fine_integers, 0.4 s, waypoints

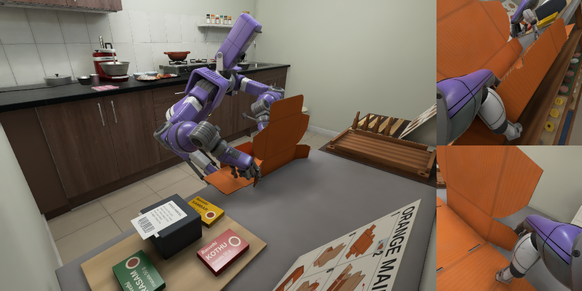R 426 -551 797, 19 28 -94, 98 -10 17, 49, tips 15 3 125, 15 91 125, 6 43 75, -10 40 66. L 436 -285 768, 9 -14 -99, -52 84 -17, 47, tips 15 -6 122, 13 -91 125, 6 -44 73, -10 -41 65. Base. Camera 585 -1213 1238, -34 84 -43, 93 37 0
42559,-55092,79691,-22193,-20509,-5112,4896,1484,317,12453,1481,9076,12517,641,4350,7451,-1006,4037,6595,43598,-28467,76822,-8499,29693,-2500,4657,1502,-580,12228,1308,-9116,12527,631,-4357,7346,-980,-4073,6520,0,0,0

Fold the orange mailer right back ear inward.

37017,-52122,79800,-22410,-21723,-3495,4876,1488,251,12451,1484,9084,12517,642,4350,7460,-1007,4072,6601,43674,-28444,75571,-8570,29860,-1807,4626,1499,-637,12253,1502,-9115,12586,632,-4359,7361,-979,-4073,6531,2,-16,2
